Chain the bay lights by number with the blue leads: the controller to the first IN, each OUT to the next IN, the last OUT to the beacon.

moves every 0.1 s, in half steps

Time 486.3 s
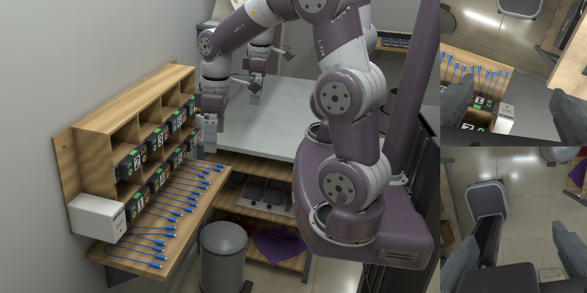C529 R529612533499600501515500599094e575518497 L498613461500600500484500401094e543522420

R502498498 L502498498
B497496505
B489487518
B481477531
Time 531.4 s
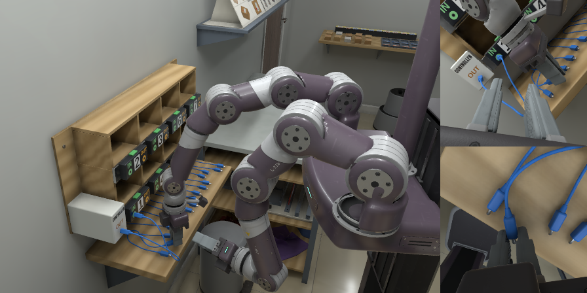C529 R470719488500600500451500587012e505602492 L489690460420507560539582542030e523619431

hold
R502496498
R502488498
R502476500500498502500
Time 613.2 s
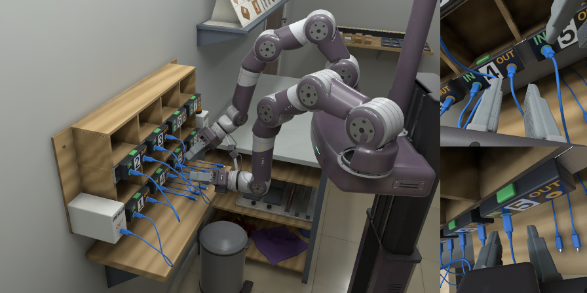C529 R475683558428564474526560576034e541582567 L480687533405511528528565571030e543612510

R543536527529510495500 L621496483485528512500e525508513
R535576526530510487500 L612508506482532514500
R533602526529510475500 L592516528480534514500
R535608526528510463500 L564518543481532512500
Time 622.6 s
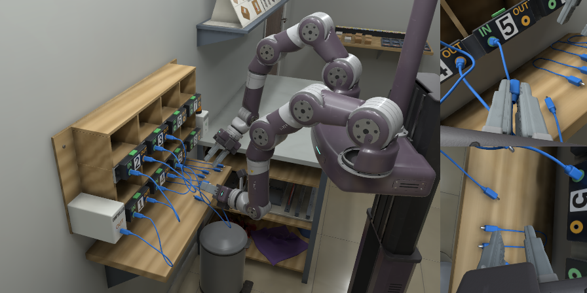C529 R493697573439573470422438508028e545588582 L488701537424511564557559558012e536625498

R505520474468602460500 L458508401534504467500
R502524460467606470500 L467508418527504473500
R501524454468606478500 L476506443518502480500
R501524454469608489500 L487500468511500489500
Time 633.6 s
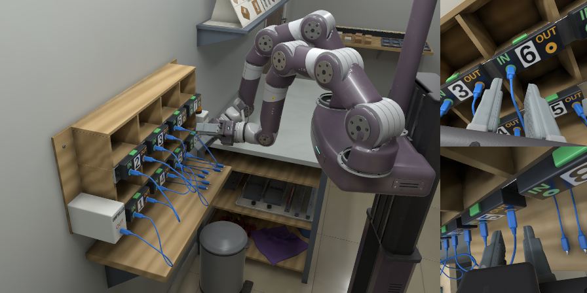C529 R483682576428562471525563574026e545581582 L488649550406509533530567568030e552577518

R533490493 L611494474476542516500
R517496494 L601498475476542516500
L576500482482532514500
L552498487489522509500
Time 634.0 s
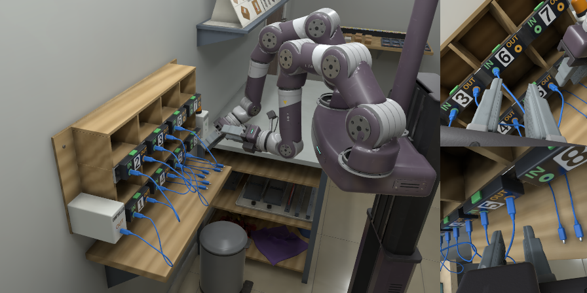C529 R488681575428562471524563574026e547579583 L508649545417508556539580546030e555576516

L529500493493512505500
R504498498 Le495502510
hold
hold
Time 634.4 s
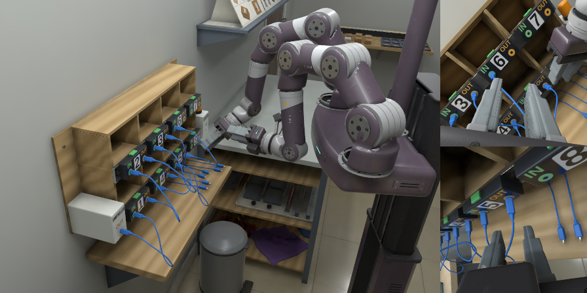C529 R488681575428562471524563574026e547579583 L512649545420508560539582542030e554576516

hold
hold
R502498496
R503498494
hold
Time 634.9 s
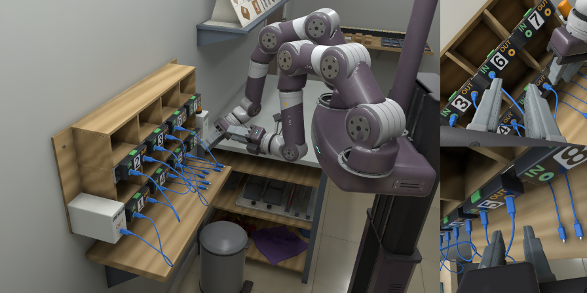C529 R488681574428562471524563574026e547579583 L512649545420508560539582542030e554576516

hold
hold
B499497500
B497489500
B494476500
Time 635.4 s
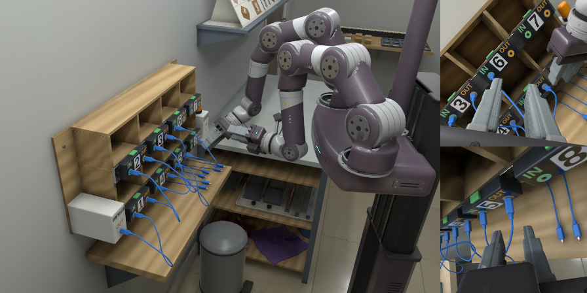C529 R489681576428563471525563574026e547579584 L512649546420507560539582542030e555576518

B491464500
B488454500
L505498513 B486447500
B484443501
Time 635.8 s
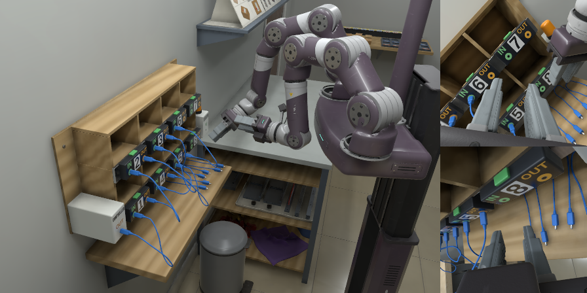C529 R496681597427562471524563574026e553579602 L519649568420508560539582542030e561576536

B484442501
B485443500
B487448500
B488455500
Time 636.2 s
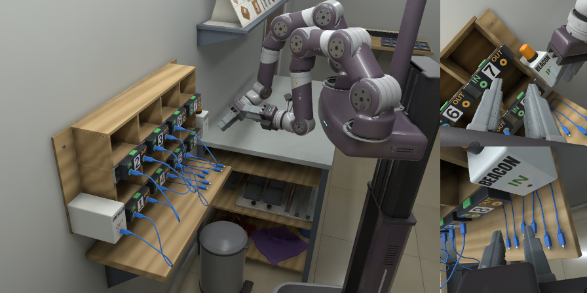C529 R503681621428562470524563574026e561579626 L527649591420508560539582542030e569576560

B491465500
R501496492 B494477500
B497489500
hold
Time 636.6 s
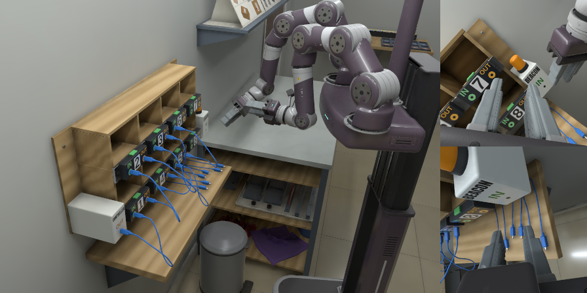C529 R506681629428562470524563574026e565579636 L530649599420508559539582542030e572576570

hold
hold
hold
R503498506500500500500
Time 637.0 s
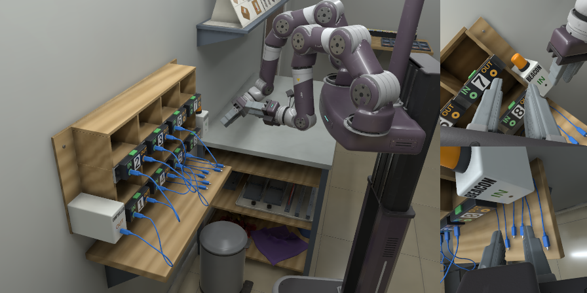C529 R506681628428562471524563574026e565579636 L529649598420508560539582542030e572576570

R504498502
hold
hold
hold
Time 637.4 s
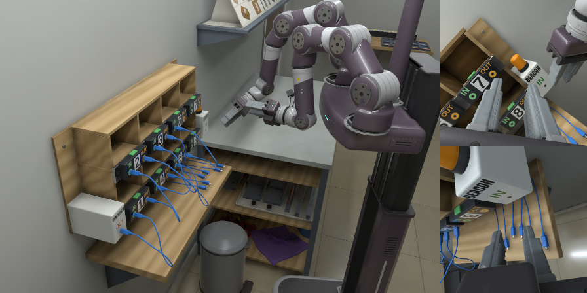C529 R506681628428563471524563574026e565579636 L530649599420508560539582542030e572576570

R498498482504500496508 L499508488
R492502465509502493500 L496520477
R481516436515504490500 L488538459
R474536409521508488500 L482554444
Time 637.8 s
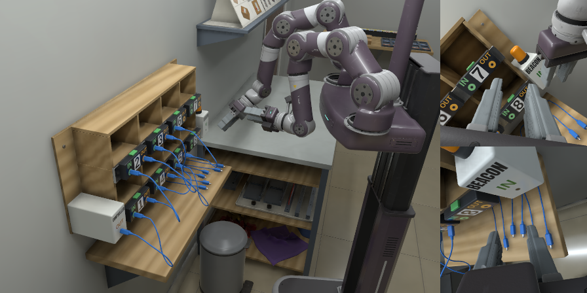C529 R503684619431569477530555578034e562578628 L528655593420508559539582542030e568582568

R469566394526508485500 L479564433
R472590390526506479500 L477568429
R476602391521502470500 L477568429
R479600395514498463500 L479568431
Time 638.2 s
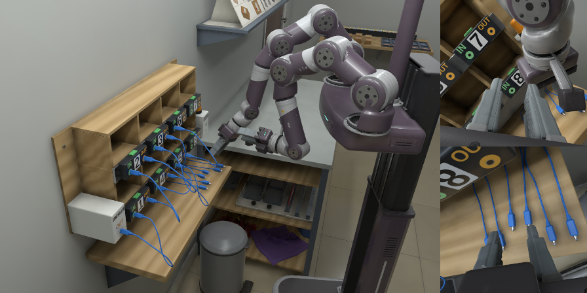C529 R496703595444583492540535584034e555589605 L522670578420507560539582542030e556598557

R489578418510490459500 L481568434
R498550447510486459500 L481568434
R503524470510484459500e456516477 L481564436e483556400
R507508477511482457500 L482560440
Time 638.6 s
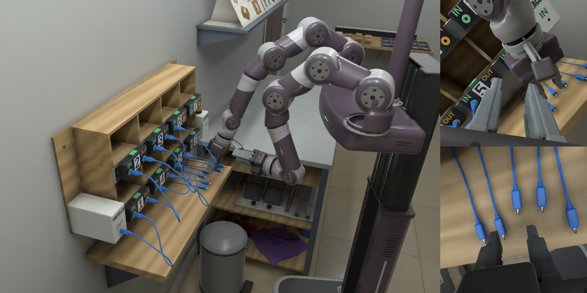C529 R495713585473596495540516590034e548599595 L517684564420507560538582542030e548613538

R505502470511482457500 L487544454
R500500466508484461500 L493528469
R499498472507488471500 L498512486
R502498482504492482500
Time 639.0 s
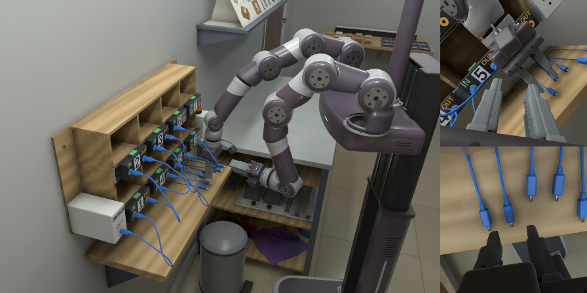C529 R495714578498600500532501595034e543605590 L516690558420507560539582542030e547619527

R503498492501496492500
hold
hold
R502498502500500500500
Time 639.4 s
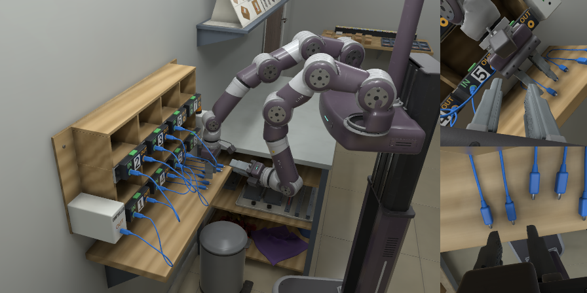C529 R495714578500600500531500595034e543607589 L516690559420507560539582542030e547619527

hold
R502498500
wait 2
R504498502 L502498502
hold
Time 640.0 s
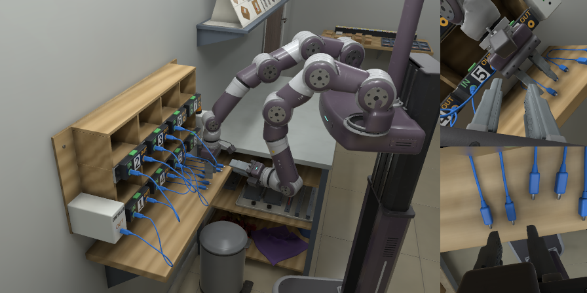C529 R495714578500600500531500595034e543607590 L516690558420507560539582542030e547619527

L502498502
R502498502
hold
hold
R502520500500500500487
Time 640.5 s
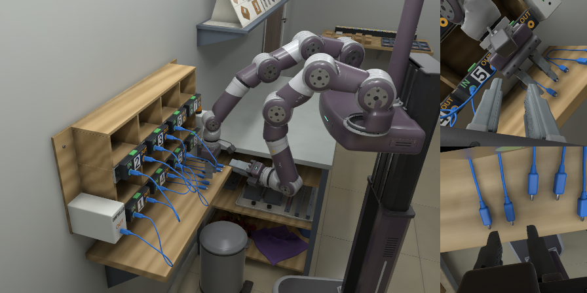C529 R495714578500600500531500595034e543607590 L516690559420507560539582542030e547619528

R502540498
R502550498
R500546498500502502500
R502532500
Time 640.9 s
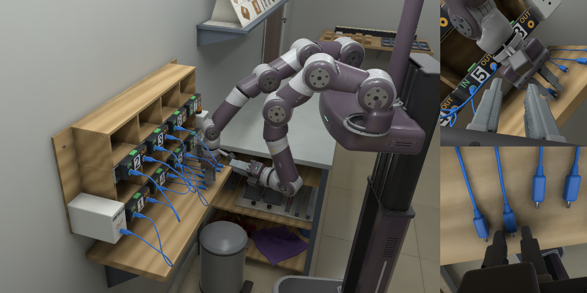C529 R495723578500600500531500595021e544618590 L516690559420508560539582542030e547619528

R502516500
hold
R502502500500500500480
hold
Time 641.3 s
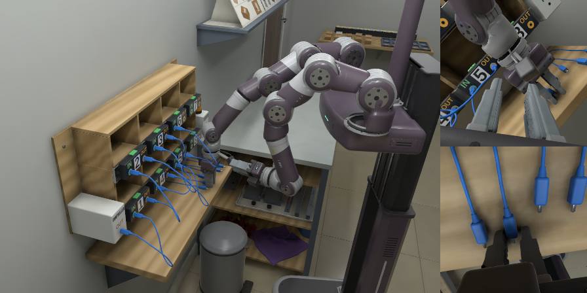C529 R495725578500600500531500595012e544621590 L516690559420507560539582542030e547619528

hold
hold
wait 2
R502492500
R502480500500498502500
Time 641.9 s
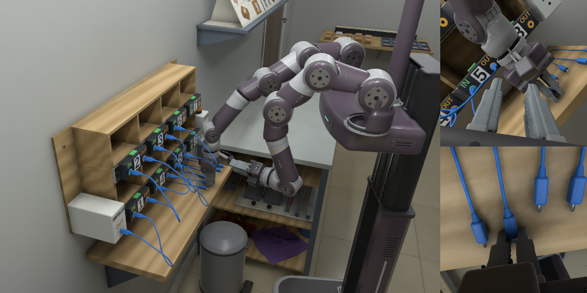C529 R495724578500600500531500595012e544620590 L516690559420508560539582542030e547619528

R500458500499486508500
R504442502498470518500
R504440504498446534500
R503448506501428546500 L504498500500500498500
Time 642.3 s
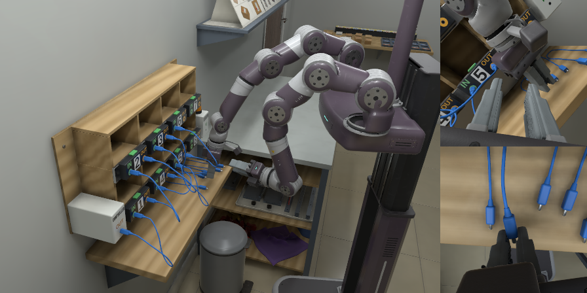C529 R494714578481598496501504600012e545603590 L516690559420507560539582542030e547619528

R503464506505434545500
R502478504508448537500e505468507 Le496498500
R500486502507456531500
R498486500507458531500
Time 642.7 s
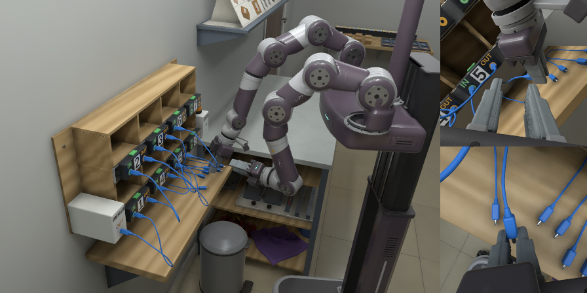C529 R494709579458590489463494593012e547594592 L516690559420508560540582542030e547618528

R502482500510446541500
R504472500514428556500
R508468501520420558500 L504498504
R510468501527420551500 L501502510
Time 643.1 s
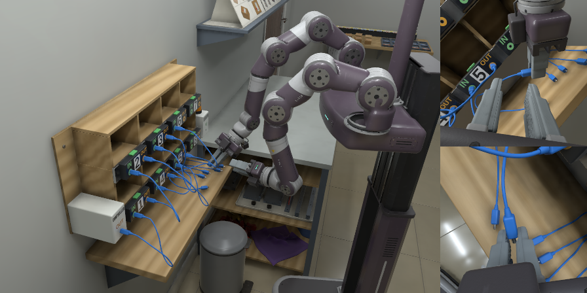C529 R495704579437573472430463561012e550595597 L516690559420508560540582542030e547619528

R512474501532422542500 L498506520
R512476501534424538500 L495508530
R512482501534426536500 L494510536
R510486499536426538500 L496510538
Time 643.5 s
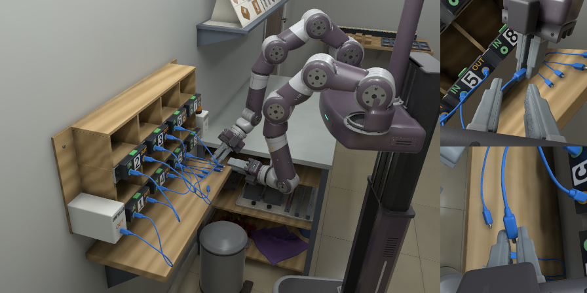C529 R497699580439565454426433504012e551595606 L514692566420508560540582542030e549620534

R508490497534430542500 L496510536
R505492494530434543500 L496510536
R503496494524448537500 L497508528
R502496498515466526500 L498504518
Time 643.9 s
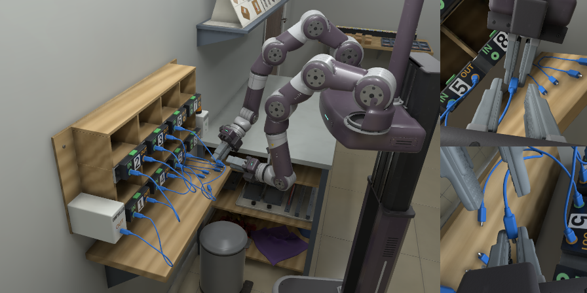C529 R498698579444559442455419462012e552598611 L513694573420508560540582542030e551622542

R502498498506484515500 L501502508
R502498498503494506500
hold
hold
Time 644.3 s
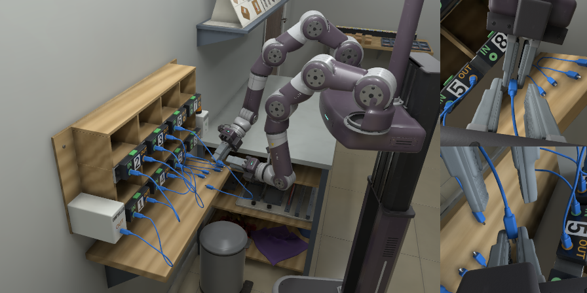C529 R498698579444557440461418458012e552599613 L513695574420508560540582542030e552622543

hold
hold
L500498498
R500498498
